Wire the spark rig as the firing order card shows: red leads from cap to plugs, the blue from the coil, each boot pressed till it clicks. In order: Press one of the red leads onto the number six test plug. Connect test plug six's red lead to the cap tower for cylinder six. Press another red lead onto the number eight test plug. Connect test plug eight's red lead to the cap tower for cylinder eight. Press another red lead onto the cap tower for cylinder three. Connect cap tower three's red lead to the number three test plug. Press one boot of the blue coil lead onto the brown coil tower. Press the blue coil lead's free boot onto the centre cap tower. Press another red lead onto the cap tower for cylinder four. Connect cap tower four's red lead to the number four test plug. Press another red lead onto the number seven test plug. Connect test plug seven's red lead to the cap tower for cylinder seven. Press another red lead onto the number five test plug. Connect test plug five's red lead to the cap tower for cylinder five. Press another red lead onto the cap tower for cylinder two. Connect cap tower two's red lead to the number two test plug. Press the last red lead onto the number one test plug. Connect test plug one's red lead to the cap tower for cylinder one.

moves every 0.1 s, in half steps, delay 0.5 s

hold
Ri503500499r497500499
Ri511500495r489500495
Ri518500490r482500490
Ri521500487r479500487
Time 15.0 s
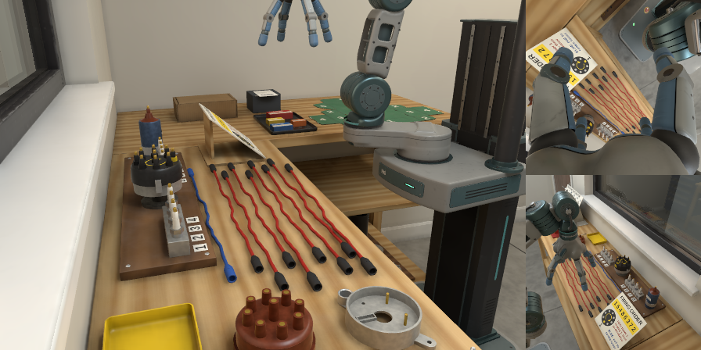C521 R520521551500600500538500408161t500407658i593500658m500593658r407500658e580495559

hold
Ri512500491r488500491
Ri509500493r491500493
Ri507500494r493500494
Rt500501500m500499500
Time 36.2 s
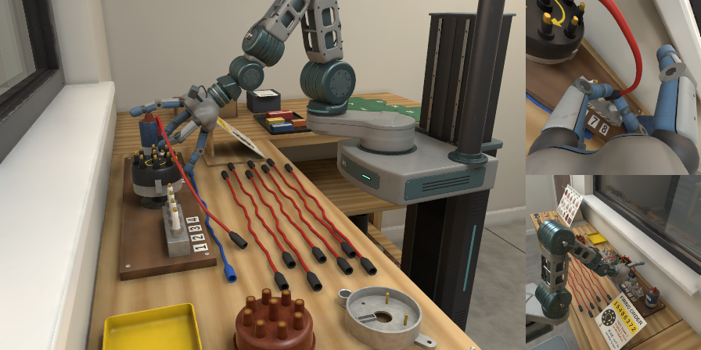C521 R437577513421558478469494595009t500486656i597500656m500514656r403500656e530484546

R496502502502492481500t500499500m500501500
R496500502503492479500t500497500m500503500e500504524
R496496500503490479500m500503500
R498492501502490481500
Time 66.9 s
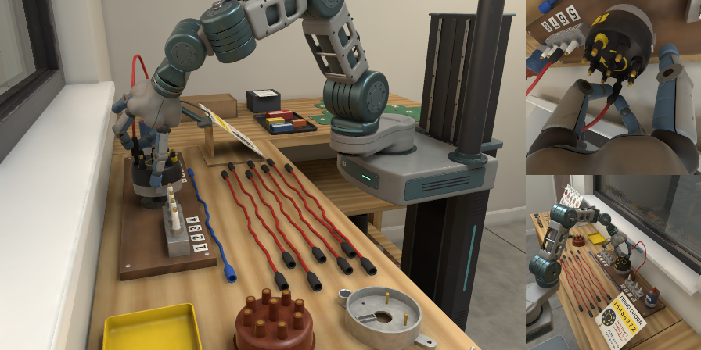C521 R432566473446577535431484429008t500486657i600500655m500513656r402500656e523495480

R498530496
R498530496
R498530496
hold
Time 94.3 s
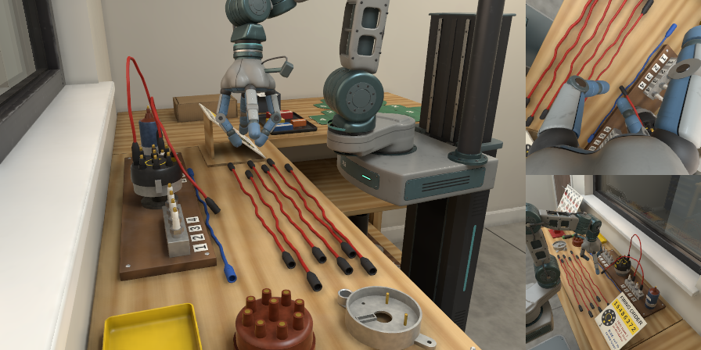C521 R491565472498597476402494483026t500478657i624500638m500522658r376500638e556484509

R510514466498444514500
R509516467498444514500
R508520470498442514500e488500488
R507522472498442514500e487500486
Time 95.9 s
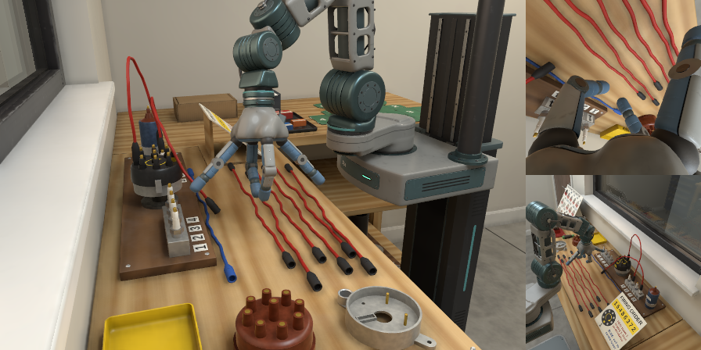C521 R496584449500596473531474408026t500478657i624500638m500522658r376500638e544484505

R497500504500504500500t500504500m500496500
R487494511503514505500t500503499i499500501m500495498
R474488519503526512500t500503500i500500499m500496500
R460480528506538517500t500502499i499500501m500496498
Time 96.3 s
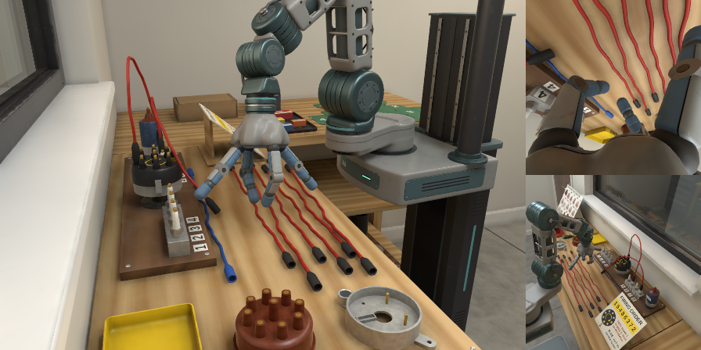C521 R496587449498596473552478417026t500478657i624500638m500522658r376500638e543484505

R450478535507546519500t500499500i501500500m500501500
R440474542506550522500t500502499i499500501m500496498
R434472547501552521500t500498501i500500499m500502501
R430470549501548520500t500502499i499500501m500497499
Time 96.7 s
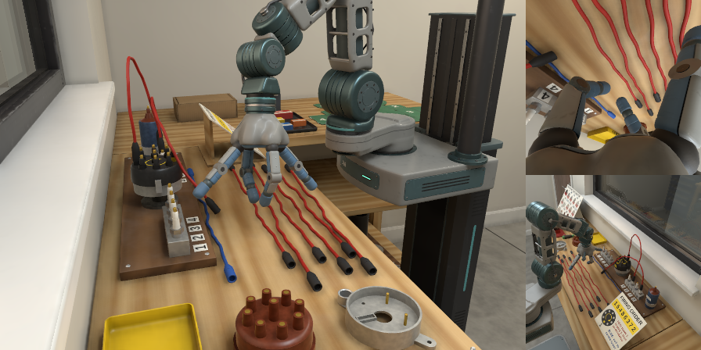C521 R495587450495596474548479415020t500480657i624500638m500520657r376500638e544483505

R428472550499542516500t500504498i495500504m500494497r504500503
R429476547498534514500t500506497i493500506m500491496r507500506
R434486543496526511500i493500505m500494497
R449510527496516506500i493500505r507500505
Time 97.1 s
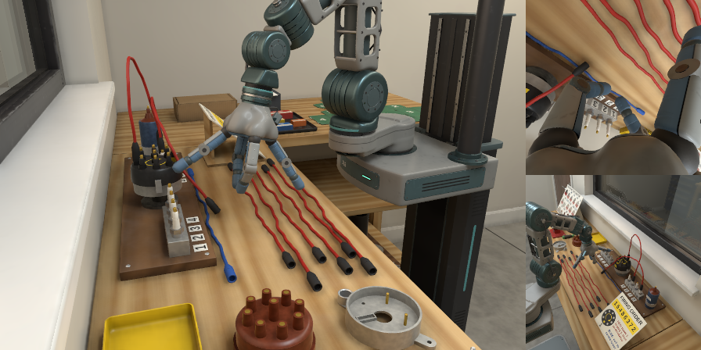C521 R484582458475595482521487403017t500481657i624500638m500517656r376500638e550483506

R464534508t500501500i493500505r507500505
R479536497501500502500t500495503i508500493m500506504r493500494
R488526497t500497502i507500495m500502502r494500495
R493516499t500496503i507500494m500508504r491500492
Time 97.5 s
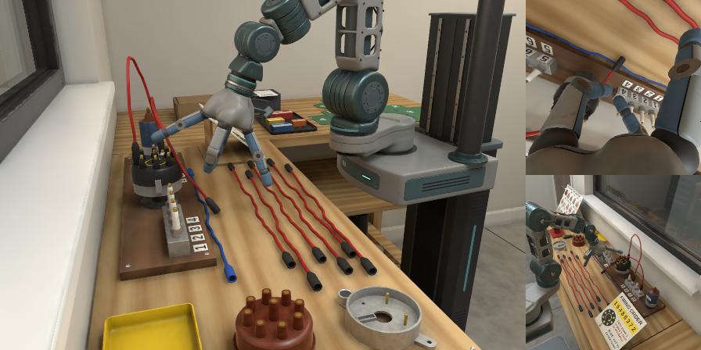C521 R469576468460591491492487401007t500485655i619500642m500512654r380500641e550483506

R495512498t500502502i505500496m500500503r495500496
R497508499t500503501
Rt500505500m500496501
Rt500506500m500495500
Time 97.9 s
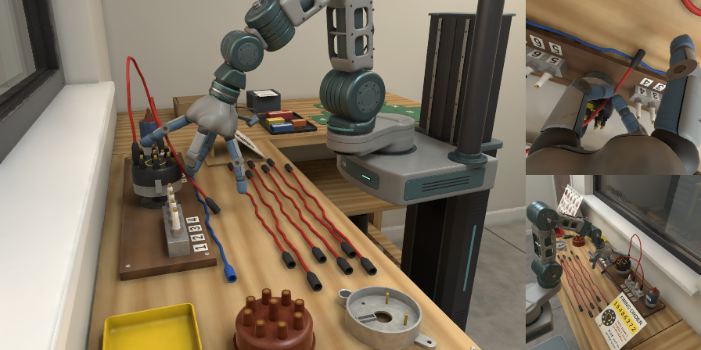C521 R460581472457590493485485402005t500486655i614500646m500510653r385500646e542484504

Rt500505500m500494500
Rt500506499m500493499
Rt500508499m500492499
Rt500506497i499500501m500492496
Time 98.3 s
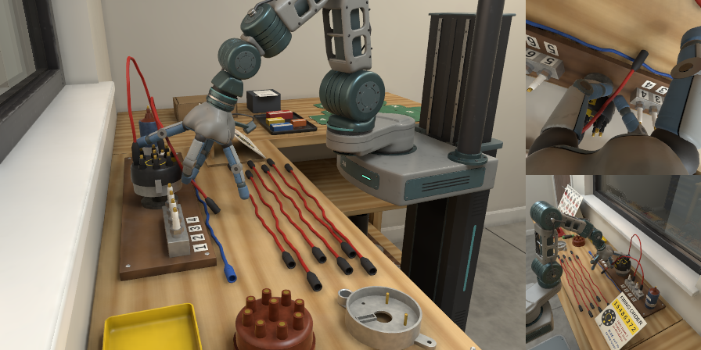C521 R459584471457590493485485402009t500485658i623500639m500514658r376500638e540484503

Rt500511495i496500504m500486493r503500503
Rt500513493i493500506m500482490r507500506
R502500499r507500506
R510490502i493500505r507500505
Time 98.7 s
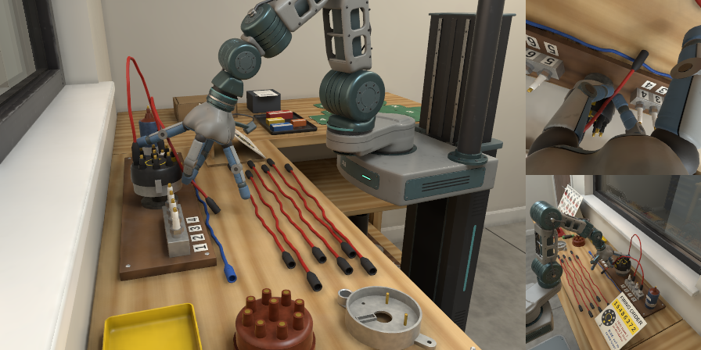C521 R459584472457590493486485402004t500488659i624500638m500511659r376500638e540484503

R523484507i493500505r507500505
R536488510i493500505r507500505
R541498511i493500505r507500505e542498509
R536506511i493500505r507500505
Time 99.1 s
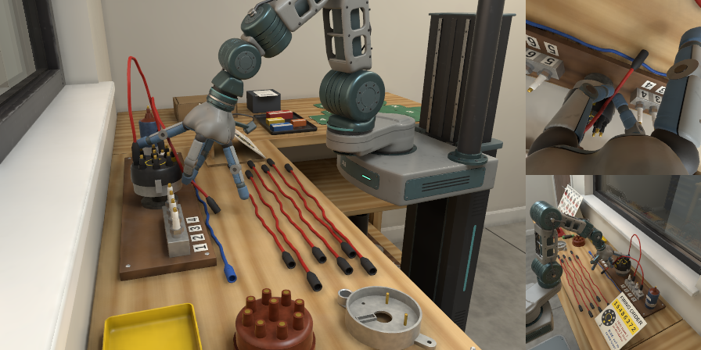C521 R459584472457590493486485402003t500489660i622500640m500511660r377500639e540484503

R528510507i494500504m500483491r506500504
R513510505t500507495i501500499m500490493r499500499
Rt500496497i511500492m500503496r489500492
Rt500489498i514500490m500511498
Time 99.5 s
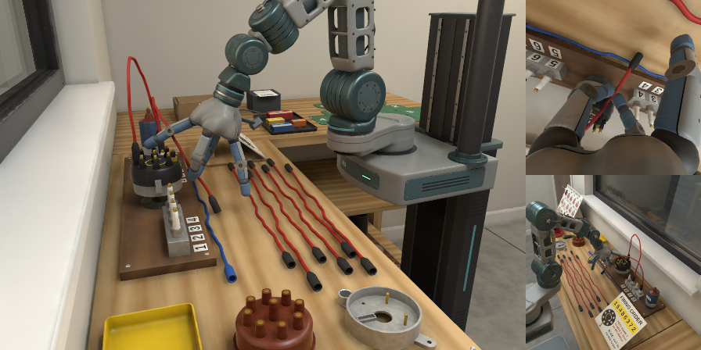C521 R463581473456590493486485402003t500489660i612500647m500511660r387500647e545483505

Rt500487499i514500490m500513499r486500489
Ri509500492
Rt500497500m500505500
Rm500501500
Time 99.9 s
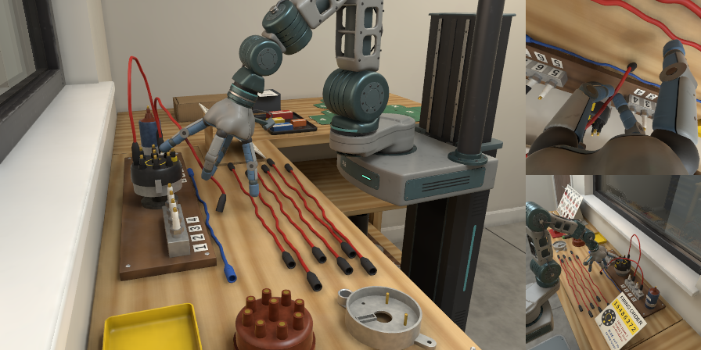C521 R469583474456590493486485402003t500489659i606500652m500511660r393500651e550483506

R500498500
R507486501
R512474503
R515468504
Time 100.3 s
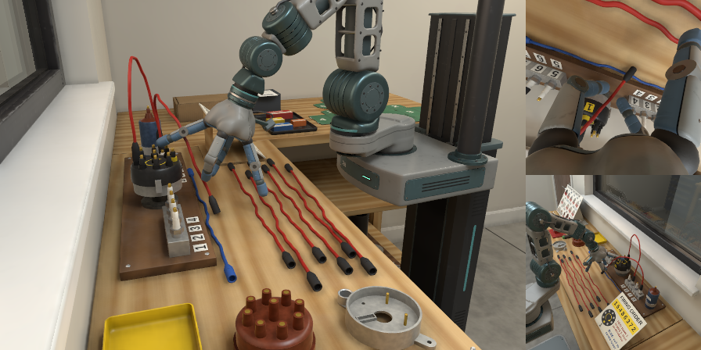C521 R469583474457590493486485402027t500477657i622500640m500522657r378500640e550483506

R514470502
R507482501
R503494501
hold
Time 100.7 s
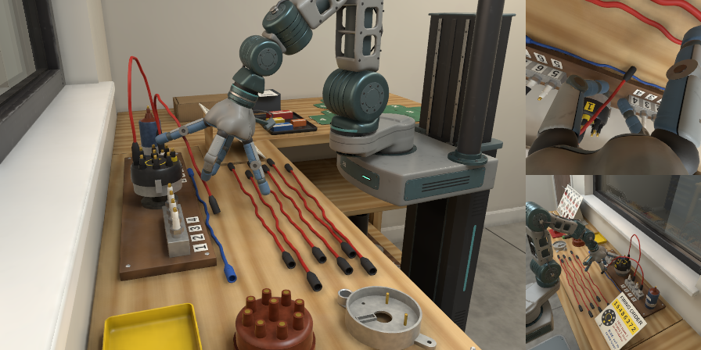C521 R470582474457590493486485402028t500477657i624500638m500523657r376500638e551483506

hold
R486504498501504502500t500504500m500496500
R470506492502510504500
R456510488501512502500t500504500m500496500
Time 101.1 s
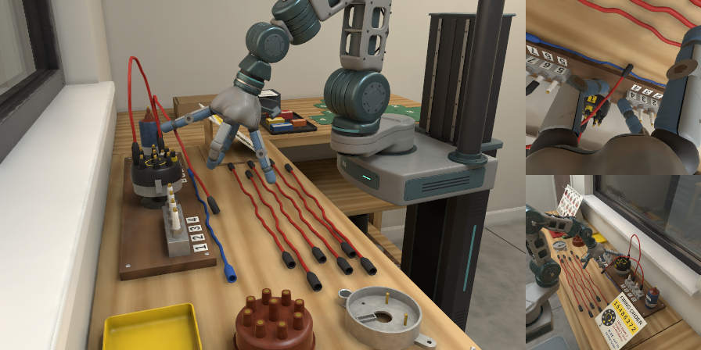C521 R473576475456590493486485402028t500477657i624500638m500523657r376500638e557484509

R455514488500512500500t500502499m500497499r501500501
R464518495t500505498i497500502m500492497r503500503
R479518499t500501500i500500499m500498499r501500500
R491516500t500503499i498500502m500495498r501500501
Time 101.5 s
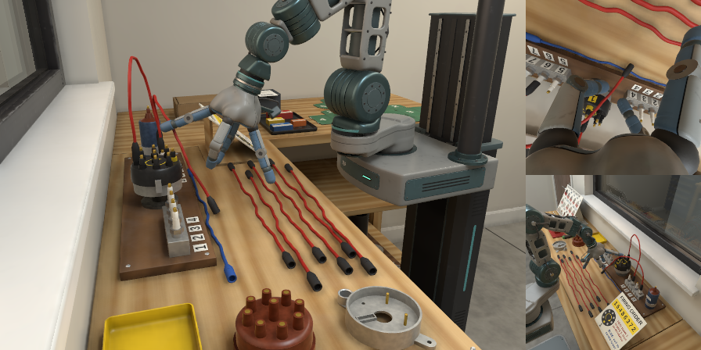C521 R472576475456590494485485402026t500477657i624500638m500523657r376500638e556484508

R495512498t500497502i502500498m500504502r498500498
R497508499t500501500i500500501m500499500r499500499
Rt500504499i495500504m500495498r503500502
Rt500500501i501500499m500502501r500500499
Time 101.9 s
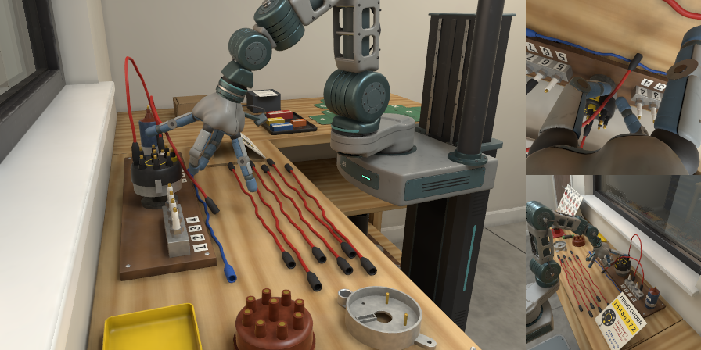C521 R463579473455590498477486404016t500482656i623500639m500517656r377500639e546484503

Rt500503501i502500498m500499502
hold
Rt500505500m500497501
Rt500505500m500495500r499500500
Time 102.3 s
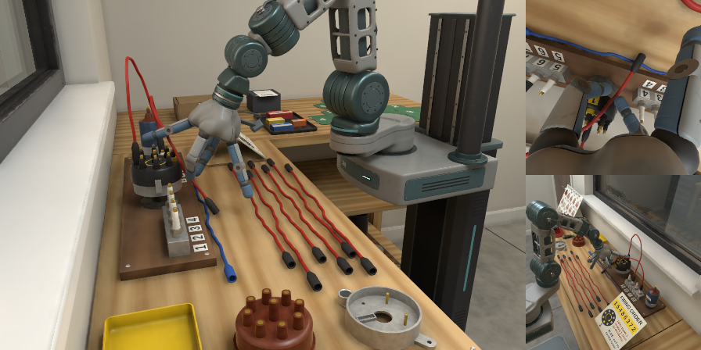C521 R461582473455589497477486404015t500483657i623500639m500516656r376500638e544484502

Rt500505500m500495500
Rt500505500m500495500
R500498500t500505500m500495500
R503484501t500506500m500494500
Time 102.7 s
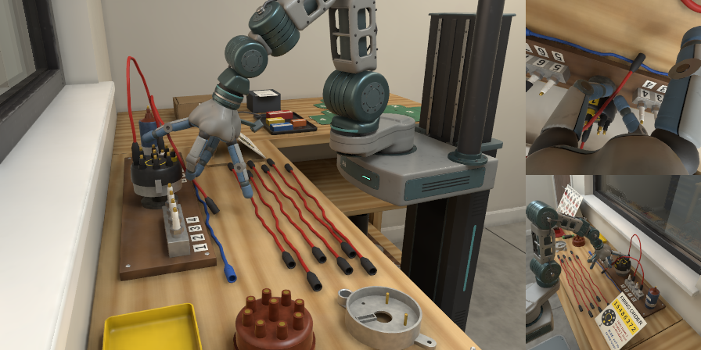C521 R461582473455589497477486404009t500486657i623500639m500514657r377500638e544484502

R505468502t500506499m500493499
R508452503t500504498m500494498
R512450503t500509496i498500502m500488494r501500501
R523478507t500512494i493500506m500483491r505500504
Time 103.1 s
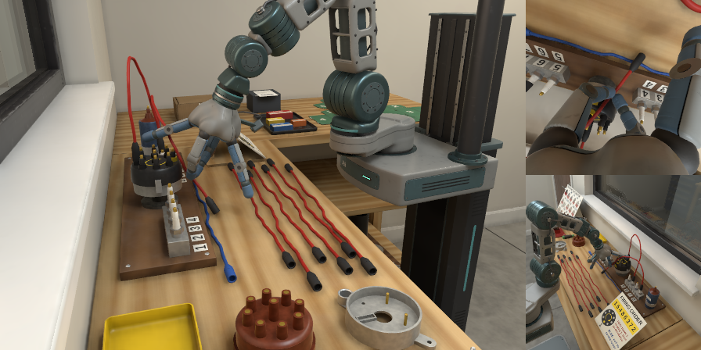C521 R461582473455589497477486404000t500492658i624500638m500510658r376500638e544484502

R533512509r507500506
R534532510i493500505r507500506
R528536509t500511494i493500505r507500505
R521532508i493500505r507500505
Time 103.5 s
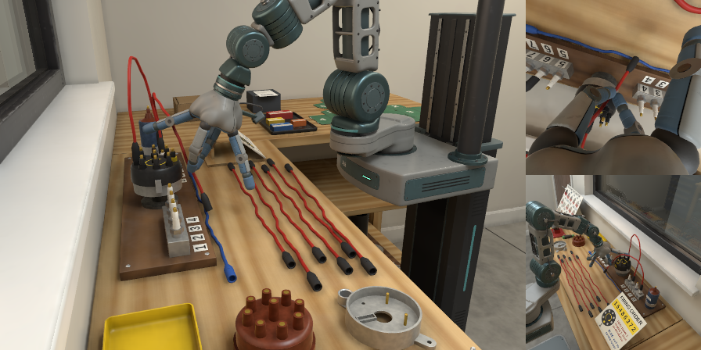C521 R462576473455589497477486404000t500493660i624500638m500510660r376500638e548483504

R515524504i494500504m500483491r506500504
R510514502t500504496i500500501m500490493r499500500
Rt500492498i508500494m500504496r492500494
Rt500481500i513500490m500513498r488500491
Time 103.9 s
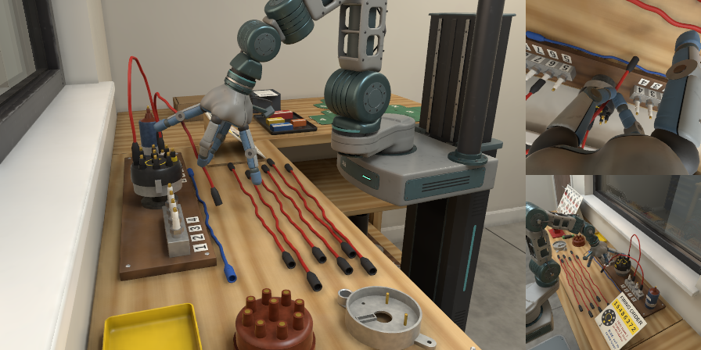C521 R468576475455589497477486404000t500495659i617500644m500509660r382500643e553483506

Rt500483499i509500493m500515499r492500493
Ri506500495r495500495
Rt500498499m500505500
hold
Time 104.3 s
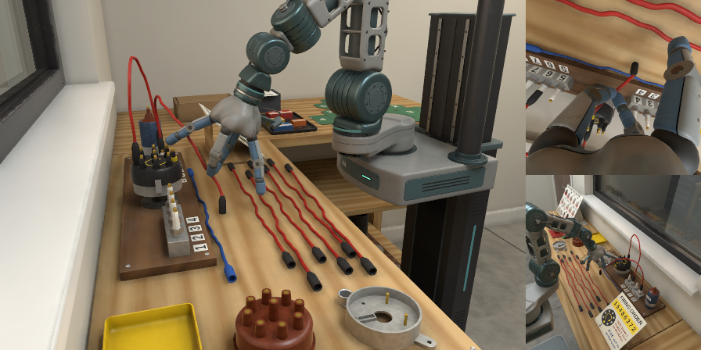C521 R472581476455589497477485404000t500494659i611500648m500509660r388500648e554483506

R500496500
R505486502
R512476501
R516470501
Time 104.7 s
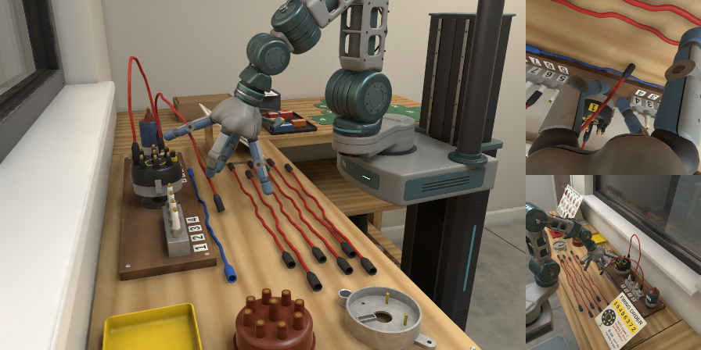C521 R472581476455589497477486404026t500477657i622500640m500522657r378500639e554483506

R513470500
R509482500
hold
R500500500
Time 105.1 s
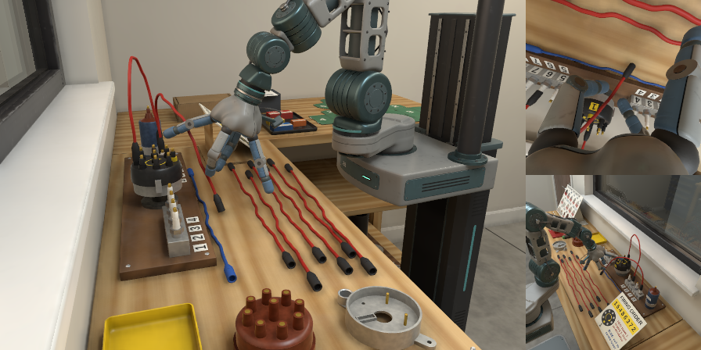C521 R472580476455589497477486404028t500477657i624500639m500523657r376500638e555483507

hold
R500496500500502500500m500499500
R499476498497508495500t500503499i499500501m500495498r501500501
R500450496493516490500t500499500i500500499m500499500r499500500
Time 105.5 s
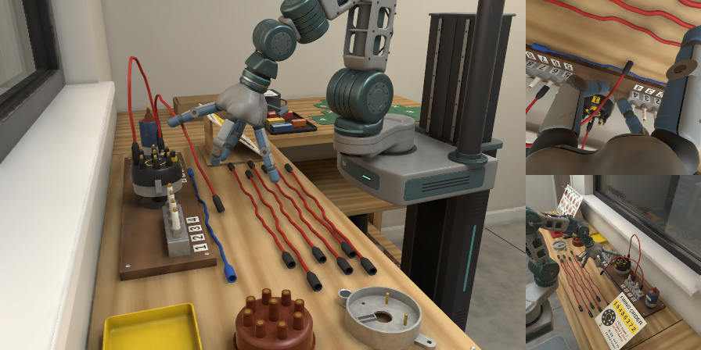C521 R475575476455589497477485404028t500477657i624500639m500523657r376500638e560484509

R499426494490524485500t500502499i499500500m500496498r501500501
R499410494489528481500t500499501i501500499m500502501r499500500
R498398492488530479500t500500501
R498394492487528477500
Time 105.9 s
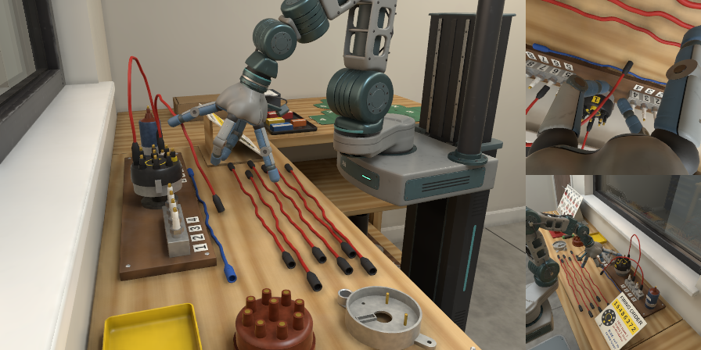C521 R475574476455589497477486404027t500477657i624500639m500523657r376500638e560484509

R499392489486526476500
R498408487489524477500
R500486487499526479500
R500570487507530483500
